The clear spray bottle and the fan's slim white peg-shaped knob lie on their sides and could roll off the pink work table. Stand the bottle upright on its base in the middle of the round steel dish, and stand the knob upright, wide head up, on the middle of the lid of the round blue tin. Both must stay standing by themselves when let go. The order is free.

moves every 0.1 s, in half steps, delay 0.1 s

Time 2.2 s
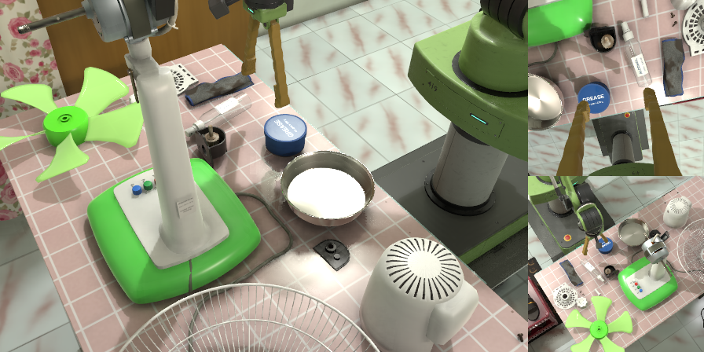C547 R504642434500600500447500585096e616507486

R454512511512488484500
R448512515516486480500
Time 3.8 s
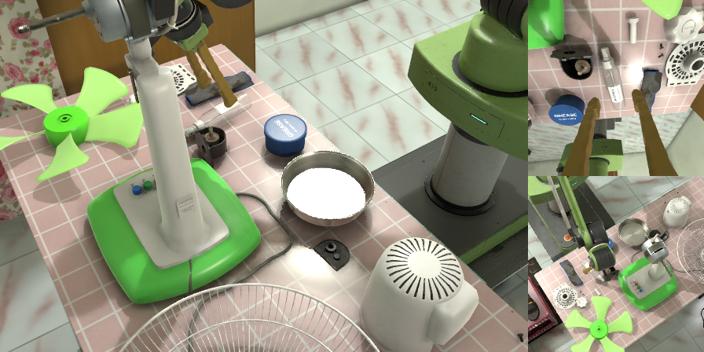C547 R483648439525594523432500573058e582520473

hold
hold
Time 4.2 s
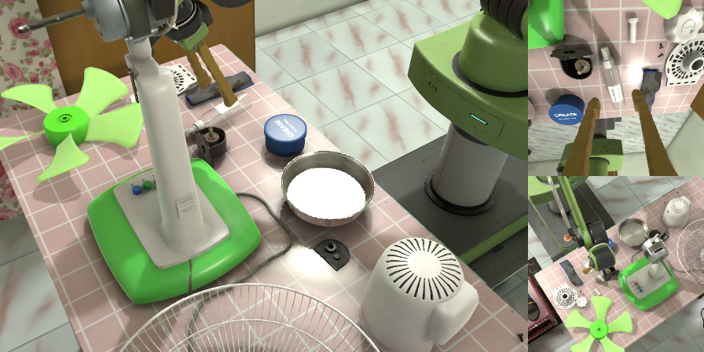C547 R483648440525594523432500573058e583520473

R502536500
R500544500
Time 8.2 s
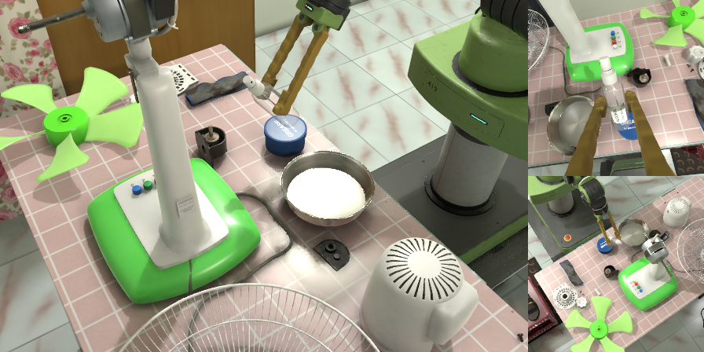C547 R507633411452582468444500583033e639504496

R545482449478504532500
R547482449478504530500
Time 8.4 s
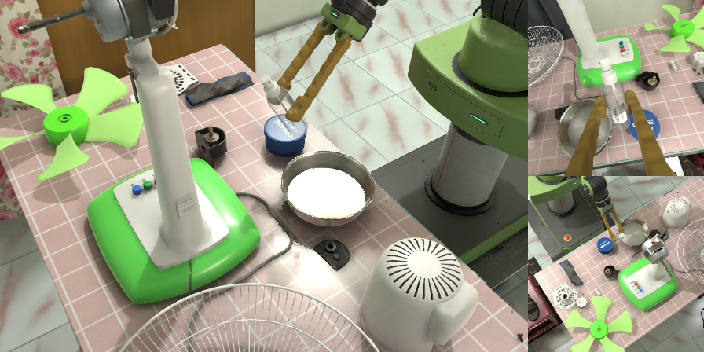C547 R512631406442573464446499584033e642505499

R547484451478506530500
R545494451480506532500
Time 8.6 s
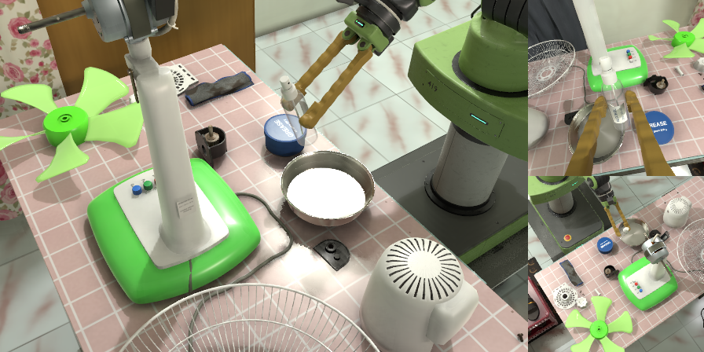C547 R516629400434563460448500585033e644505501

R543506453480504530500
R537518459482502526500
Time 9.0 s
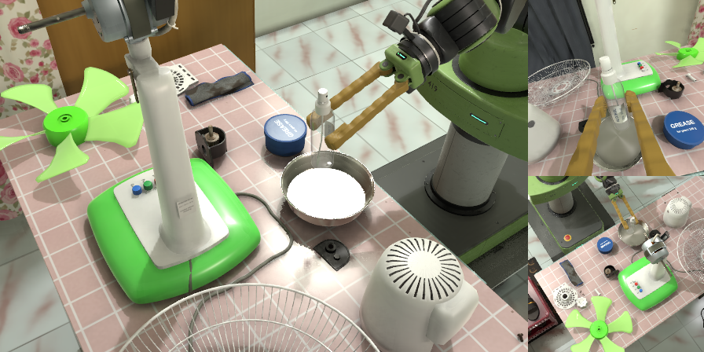C547 R525632391421541455450500587033e636505493

R516514486494502510500
R510506494
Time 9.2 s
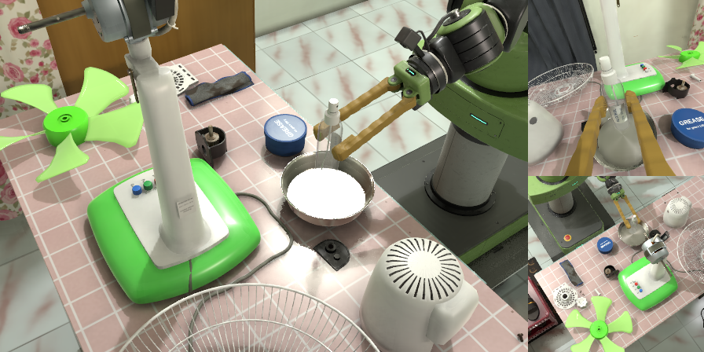C547 R527634389418535454451500587033e630505484

hold
hold
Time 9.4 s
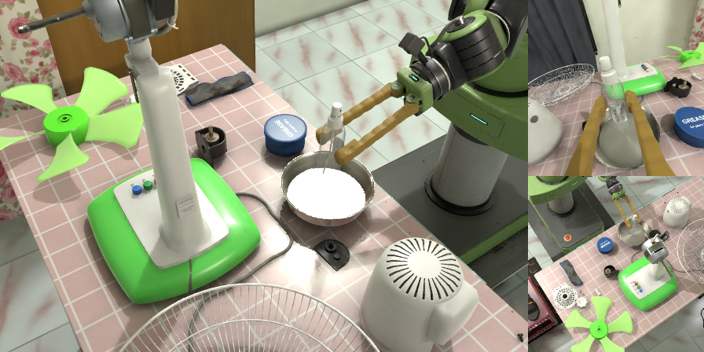C547 R527635388418534454451500587033e628506481

hold
R502516500
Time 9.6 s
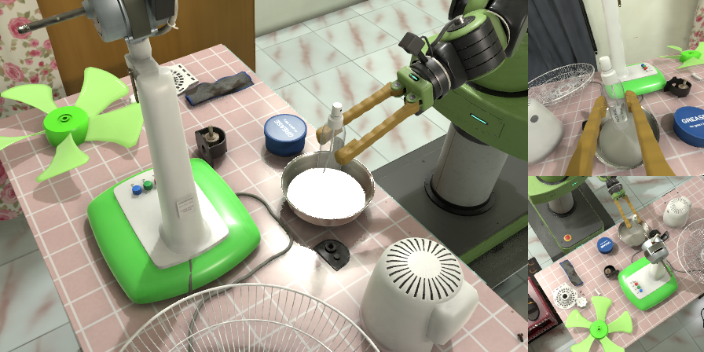C547 R527635389418535454451500587033e628506481

R504536500
R502538498
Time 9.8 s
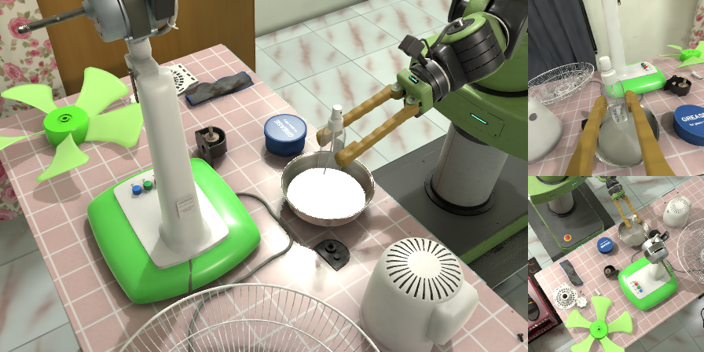C547 R528638389418534454451500587033e627506479

R504528502
R504520502
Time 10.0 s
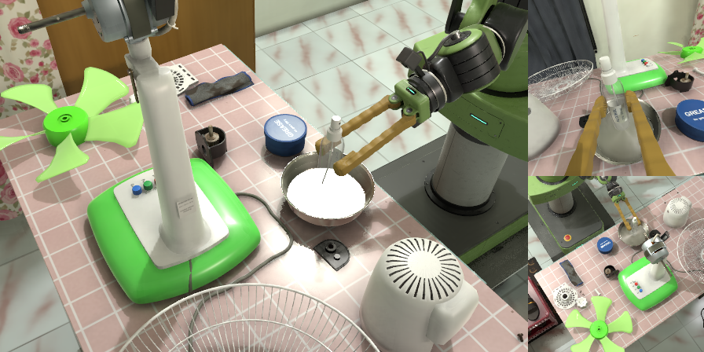C547 R528642389418534454451500587033e622508473

R502516500
hold
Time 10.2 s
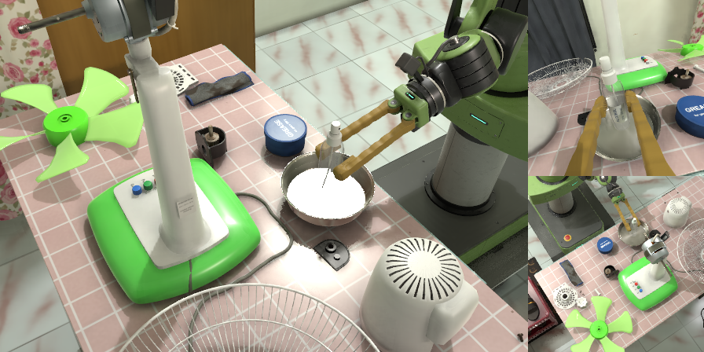C547 R528644389418534454451500587033e620509469

hold
R502500500
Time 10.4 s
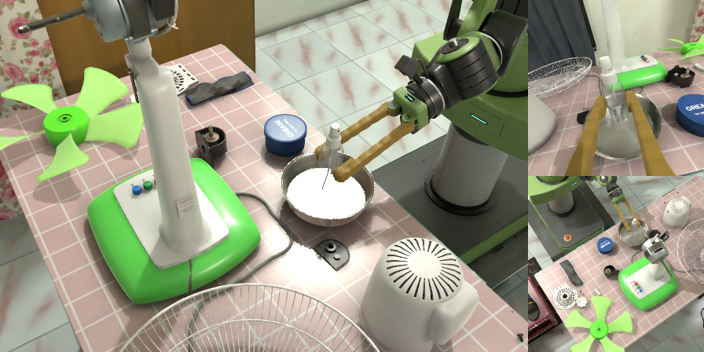C547 R528645389418535454451500587033e619509468

hold
R502500500500500500527
hold
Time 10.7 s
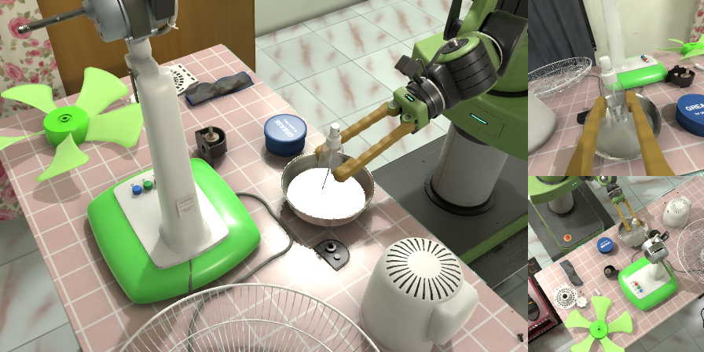C547 R528645389418534454451500587033e619509468

hold
hold
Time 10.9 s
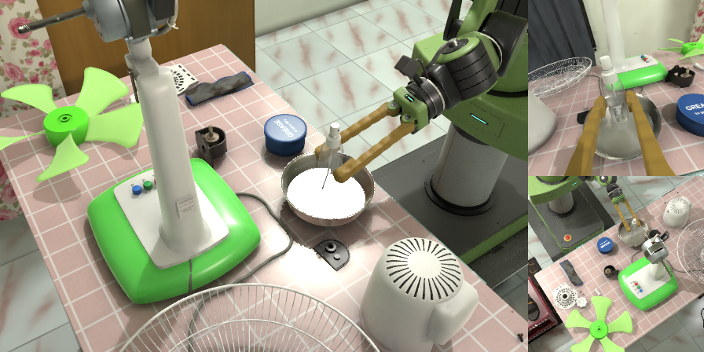C547 R528645389418534454451500587038e619510468

hold
hold
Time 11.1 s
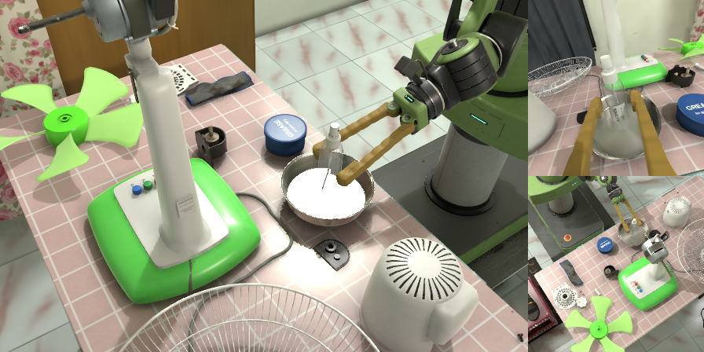C547 R528645389418535454451500587054e618510467

hold
hold
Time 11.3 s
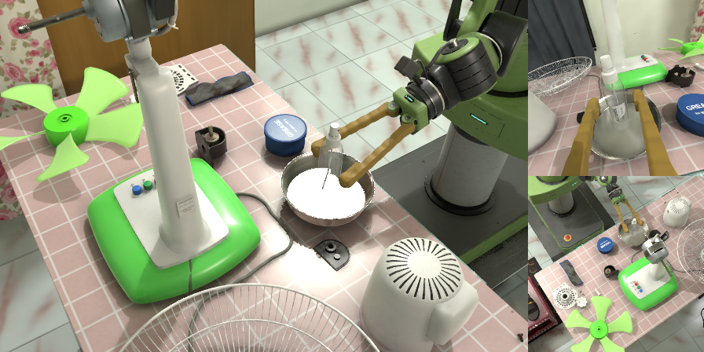C547 R528645389418535454451500587060e618510468

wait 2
R516484510504502494500
R532472518508502486465
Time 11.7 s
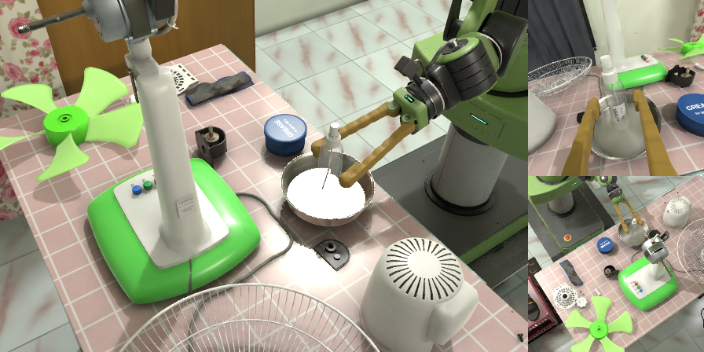C547 R528645389418535455451500587060e618510468

R540464525510500482500
R534466521510498480500
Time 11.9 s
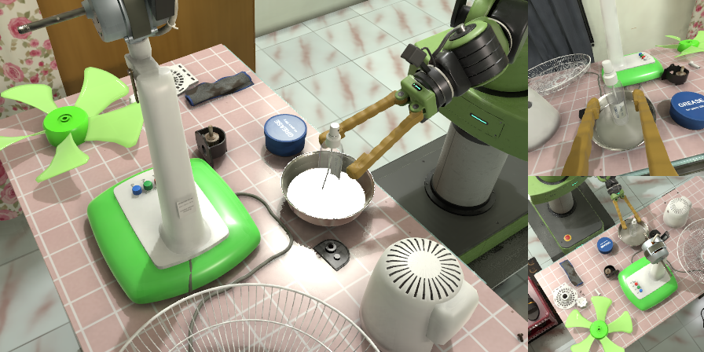C547 R532641391420542457452500588060e625507477

R530466526510498480500
R500472532514498478500
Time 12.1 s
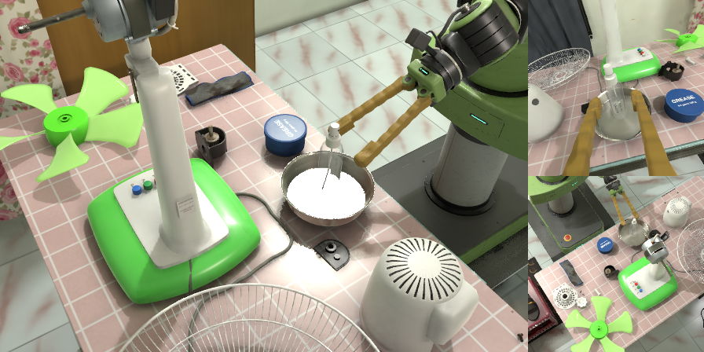C547 R535638393424550458452500588049e634505489

R459478537516496476500
R429482541516496472500
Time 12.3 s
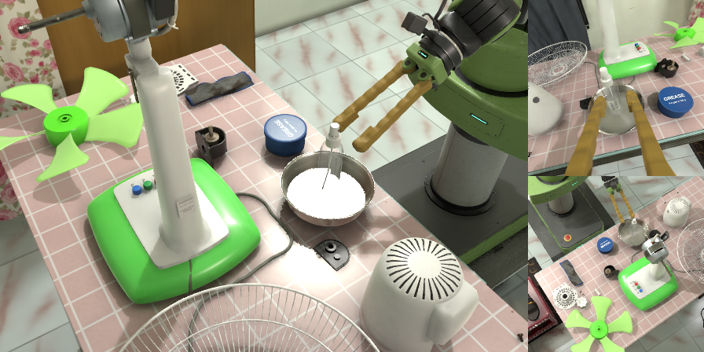C547 R534636397429558460451500587032e642505500

R415484545516496472500
R409486547518496472500
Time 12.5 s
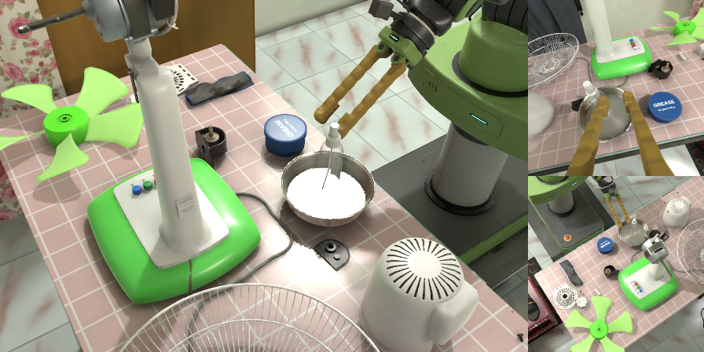C547 R526634401437568463449500586025e645505503

R407486547520496472500
R407486547520496472500
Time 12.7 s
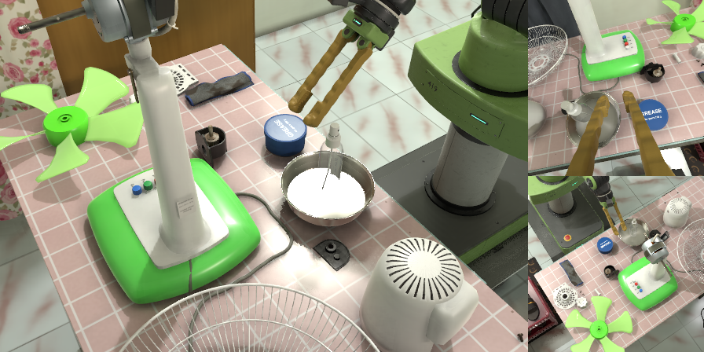C547 R516633406445576466447500585025e645505501

R407486547520496472500
R407488547522496472500
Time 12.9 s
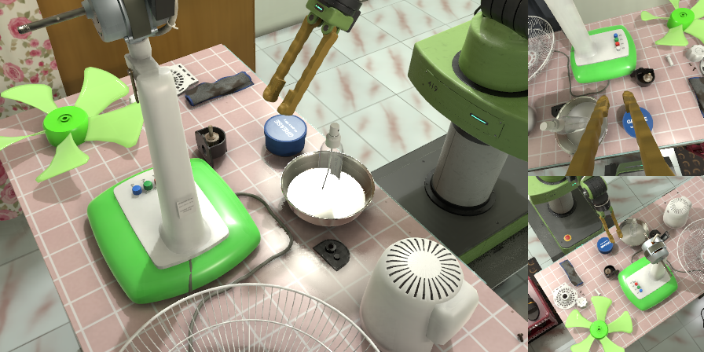C547 R506631411455584470446501584025e641504497

R407486547522496472500
R407488547522496472500
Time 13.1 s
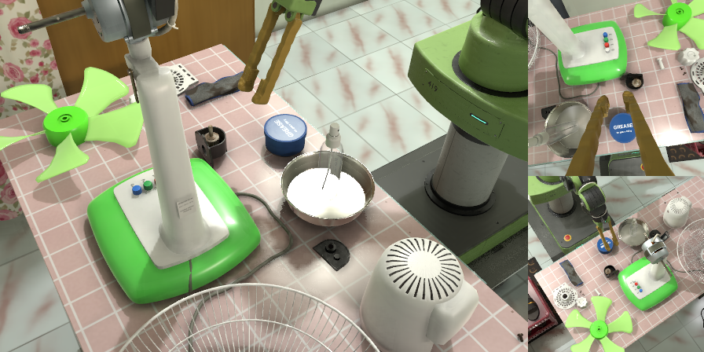C547 R496630416465590476444501583025e633505493

R409488549522496472500
R413500547524496472500
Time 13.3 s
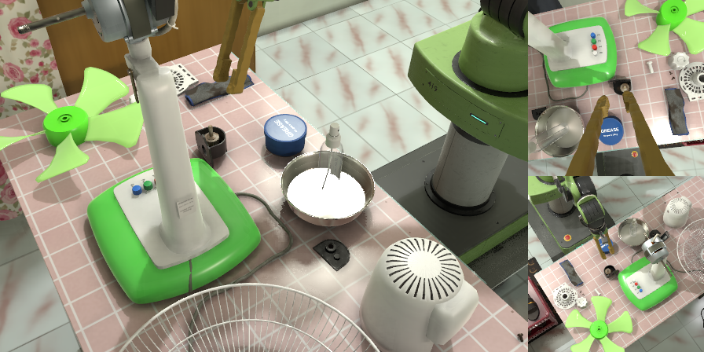C547 R486629421475595482442501582025e623506489

R417518547524496472500
R427542543522496474500
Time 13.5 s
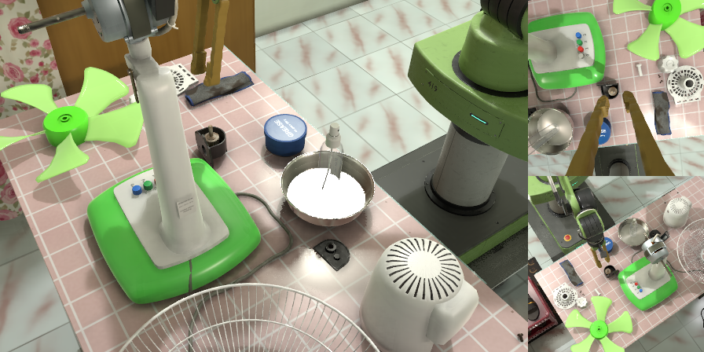C547 R477629426486598489441501581025e612508485

R439562541522496474500
R453570535520496478500
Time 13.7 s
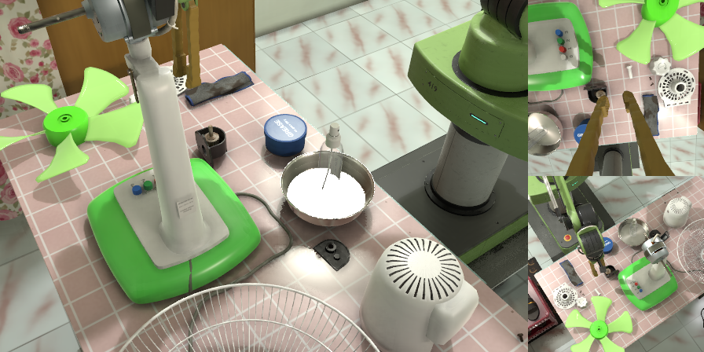C547 R469635431496600496440501580025e599512481

R462564529518498482500
R474548522512498486500
